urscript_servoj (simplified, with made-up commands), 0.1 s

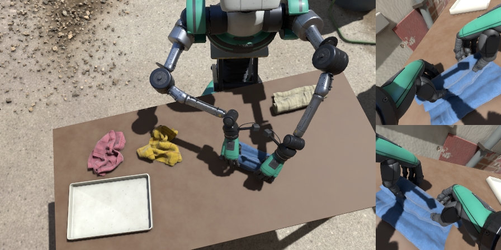R joints 80 33 -85 97 39 -69 92, 581 -36 846, 3 26 -97, 97 -26 -3, 30, tips 16 23 125, 20 71 127, 4 66 126, -12 58 121, -28 59 109. L joints 116 16 -146 70 -10 23 151, 625 57 842, -17 -18 -97, -83 56 4, 35, tips 16 -19 125, 20 -71 126, 4 -68 125, -13 -65 123, -28 -64 109. Torso joints 228. Base. Camera 1014 -164 2154, -42 -7 -91, 0 100 -7
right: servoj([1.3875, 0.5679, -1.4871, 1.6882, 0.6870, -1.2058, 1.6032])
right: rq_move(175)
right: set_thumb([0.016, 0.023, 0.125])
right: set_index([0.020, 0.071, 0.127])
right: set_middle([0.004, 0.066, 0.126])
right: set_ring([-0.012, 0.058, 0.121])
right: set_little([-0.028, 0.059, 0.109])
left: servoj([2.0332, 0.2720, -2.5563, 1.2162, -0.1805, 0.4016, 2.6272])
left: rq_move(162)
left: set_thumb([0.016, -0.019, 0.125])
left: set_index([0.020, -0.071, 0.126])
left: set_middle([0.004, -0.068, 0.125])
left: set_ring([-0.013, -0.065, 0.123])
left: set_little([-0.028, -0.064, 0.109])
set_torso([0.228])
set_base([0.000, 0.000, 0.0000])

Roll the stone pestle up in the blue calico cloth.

right: servoj([1.3949, 0.5687, -1.4685, 1.6650, 0.7557, -1.1956, 1.5583])
right: rq_move(214)
right: set_thumb([0.018, 0.056, 0.114])
right: set_index([0.020, 0.049, 0.120])
right: set_middle([0.004, 0.055, 0.122])
left: servoj([2.0331, 0.2466, -2.5541, 1.1684, -0.2220, 0.4783, 2.6964])
left: rq_move(201)
left: set_thumb([0.017, -0.052, 0.115])
left: set_index([0.020, -0.052, 0.121])
left: set_middle([0.004, -0.059, 0.122])
left: set_ring([-0.012, -0.062, 0.122])
